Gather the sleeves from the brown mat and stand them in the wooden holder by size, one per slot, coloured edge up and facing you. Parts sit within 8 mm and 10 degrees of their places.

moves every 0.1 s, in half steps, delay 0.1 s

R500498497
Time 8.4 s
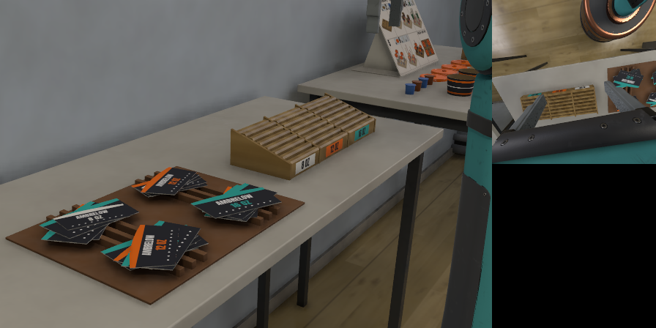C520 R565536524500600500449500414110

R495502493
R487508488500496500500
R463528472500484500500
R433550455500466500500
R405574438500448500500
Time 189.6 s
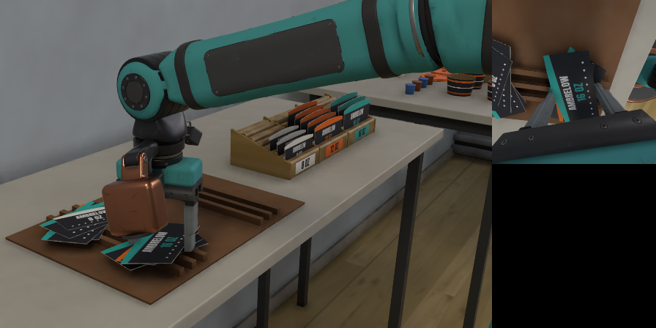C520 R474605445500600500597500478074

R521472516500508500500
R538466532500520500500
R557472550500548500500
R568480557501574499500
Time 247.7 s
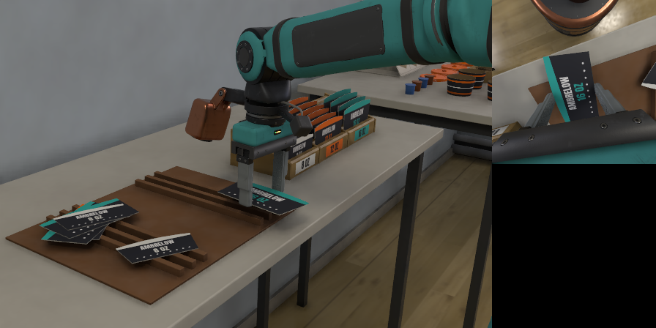C520 R514600480499600499430498429075

R604508582503602497500
R603508581501604499500
R600508578501604499500
R597510575500604497500
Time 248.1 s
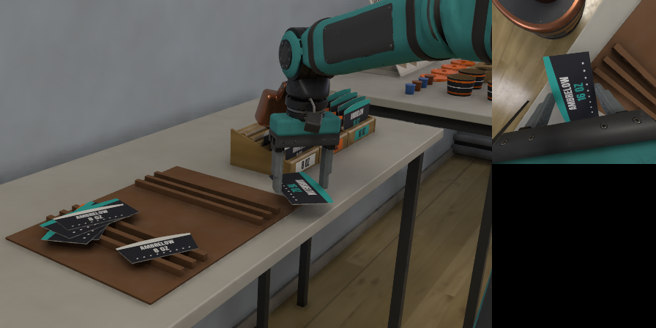C520 R530601494499600500402499481075

R594512572500602497500
R592516571500598497500
R588518567501582499500
R580520560501560499500
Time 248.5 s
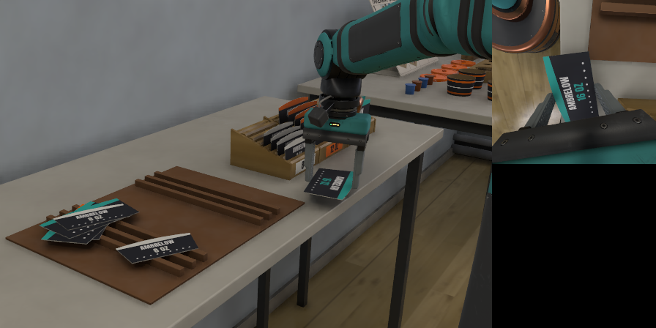C520 R546604506499600499408499538075

R561524545501534499500
R542526531
R522522515
R509516505
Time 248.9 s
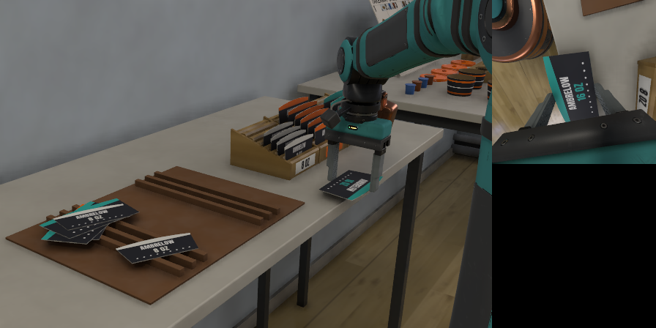C520 R556608514499600500417499556075

R503508500
R501502499501500499510
R501500499
hold
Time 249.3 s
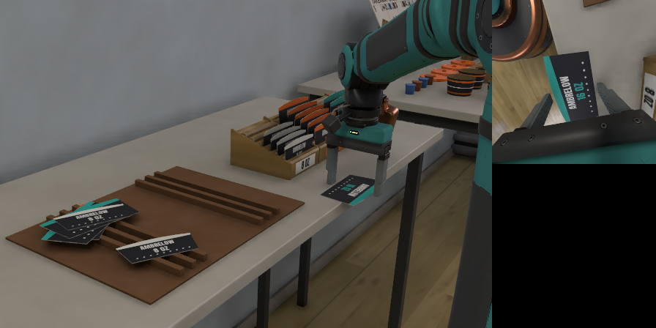C520 R556610514500600500417500556085

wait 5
R500496497
hold
hold
R500492497505500507500
R501486496509500517500
R504482496520500529500
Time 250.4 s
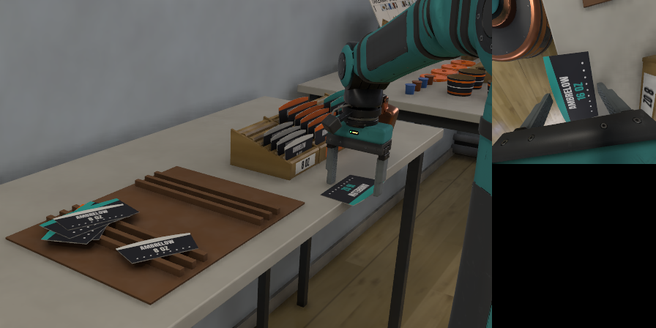C520 R556609514498600501417498556085

R507480495526500537500
R510482493530500544500
R514486491532500545500
R515490489532500545500
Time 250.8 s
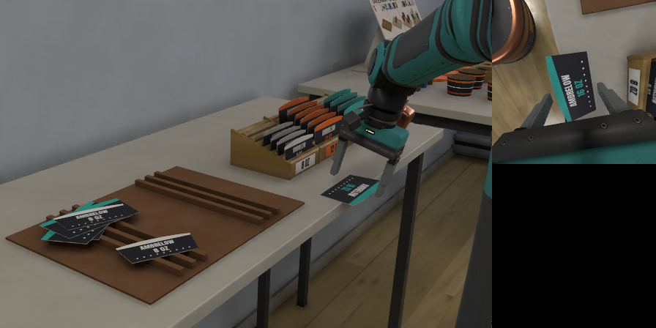C520 R557607514477596515420473554085

R518494489532500545491
R518498486532500545500
R518498486532502545488
R516500488530502544500
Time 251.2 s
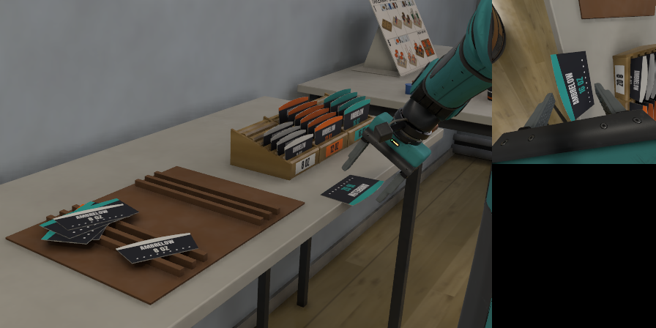C520 R560606512453583531431444546067

R515502489530500544492
R512504490532500545500
R510506493532500545489
R505506494532500545500
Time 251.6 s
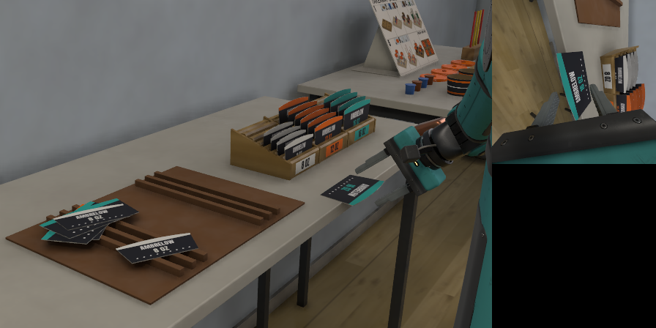C520 R562607510435562544449421534049

R501506499530500547489
R494502503530500547500
R489498509530502547493
R484494512527502538500
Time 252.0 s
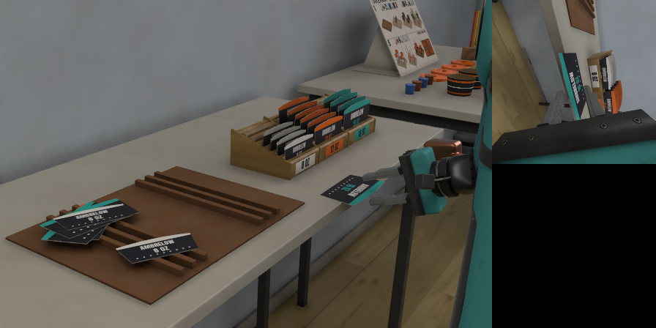C520 R562608511422534552472406519030

R482496511521500530500
R486496506514500518500
R493498502506500511470
R499496499
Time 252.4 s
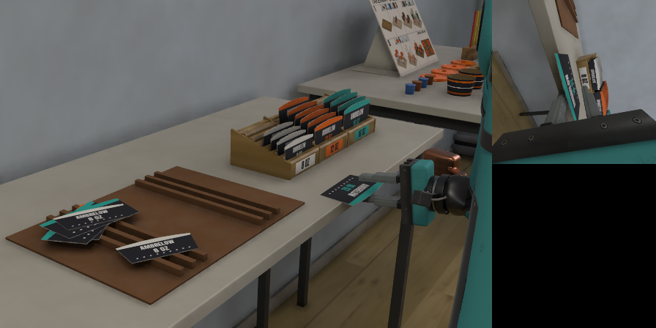C520 R559608513418514556488401508008

hold
hold
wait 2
R501484499
R500468503501498496500
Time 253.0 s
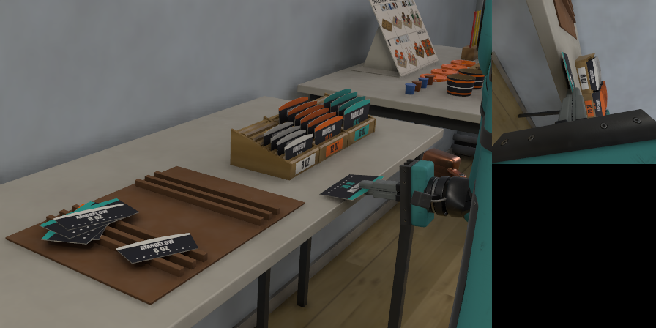C520 R559608513418514556489401508000

R501444523508496477500
R501426547514492453500
R501420566525484431500
R502424575535476418500
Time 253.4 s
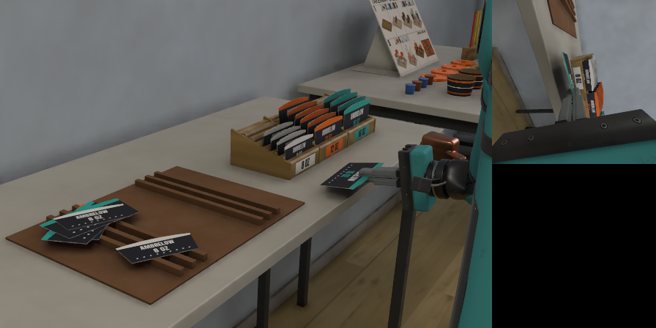C520 R559601516419521554478402505000

R503432579542466413500
R502438581543460412500
R501442585543452415500
R500444589540448418500
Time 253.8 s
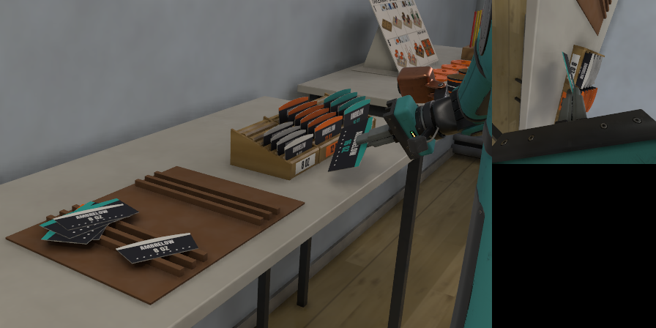C520 R559588531428551547433430474000

R498446593538442421500
R497448598534438425500
R496450599531434428500
R496452602525430431500
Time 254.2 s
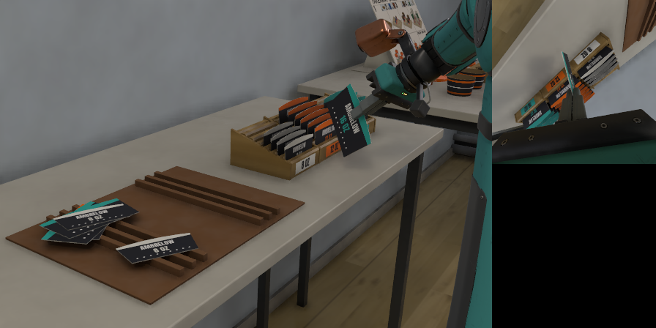C520 R559580547442572538426474438000

R496454602520428434500
R493458602517424437500
R493462599512422440500
R493466599508420444500
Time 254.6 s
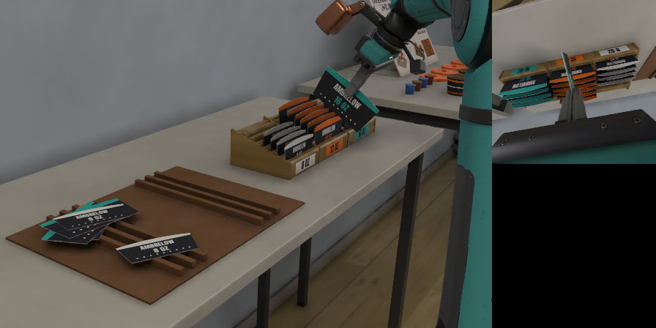C520 R558573564460588526456507411000

R493468597502418448500
R493472594499416450500
R491476590495416455500
R492478585493414458500
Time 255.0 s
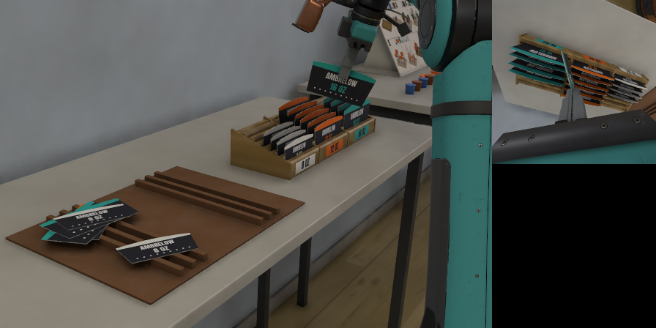C520 R557569579477596515499515401000

R492482582491412465500
R496486581492408471500
R499490581493406480500
R502494581495410487500
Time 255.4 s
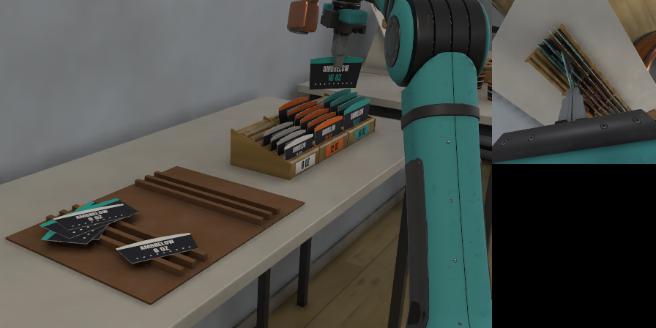C520 R555565595496600503556505418000

R503504565498436493500
R505512542500464497500
R504510520
R503504506500496500500
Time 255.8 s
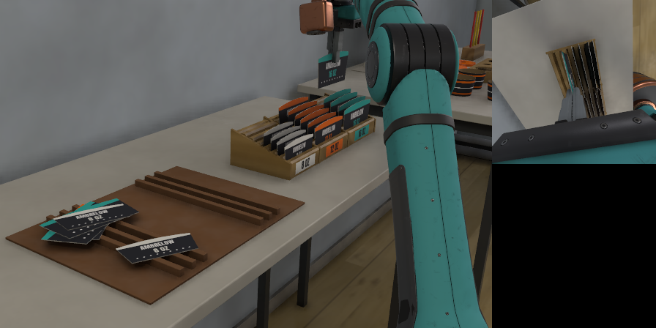C520 R555566606500600500581500442000

hold
hold
hold
hold
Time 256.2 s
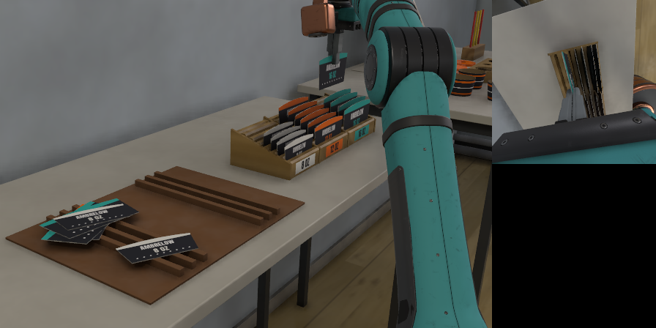C520 R556567607500600500582500443000

hold
R501508496
R501522496
R501542496
R500556497
R500554497
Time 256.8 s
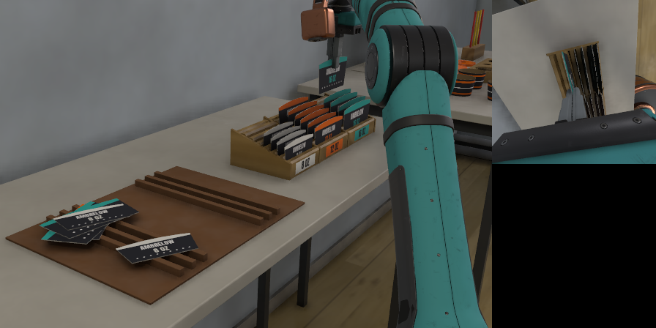C520 R556571606500600500582500443000

R500544497
R501534496
R501534496
R500536497
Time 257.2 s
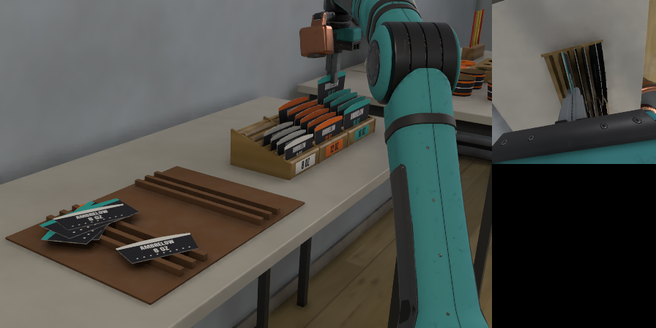C520 R556579606500600500582500443000

R500536497
R500528497
R501518496
hold
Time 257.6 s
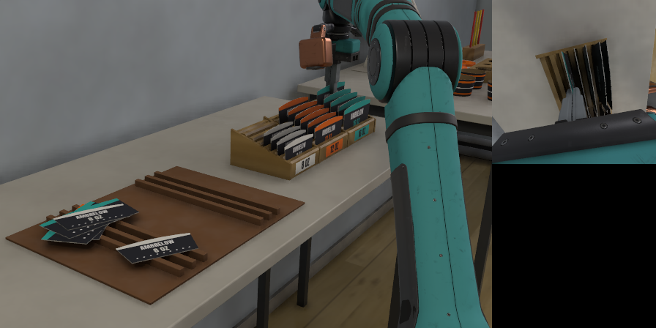C520 R556586606500600500582500443000

R501500499501500499510
hold
R500498497
hold
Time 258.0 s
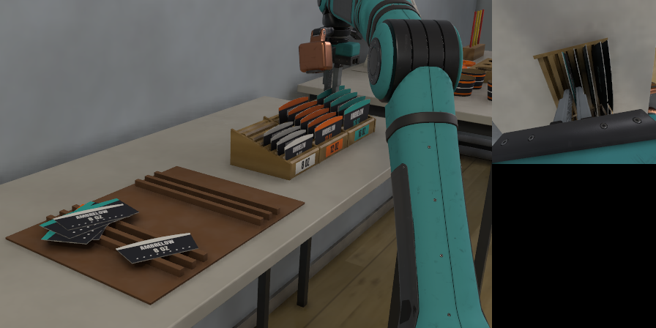C520 R556587606500600500582500443010

hold
hold
R500484497
R500470494
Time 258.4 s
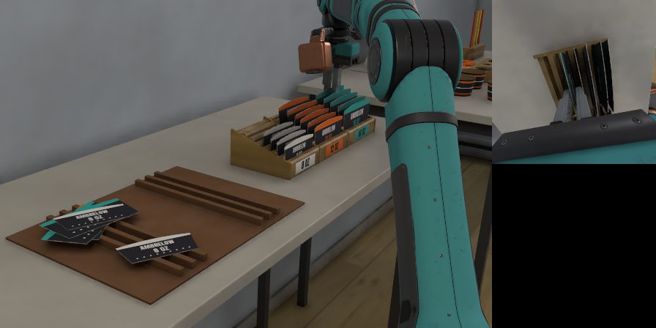C520 R556587606500600500582500443010

R491450478
R478438453
R460448417500504500500
R444470386500508500500
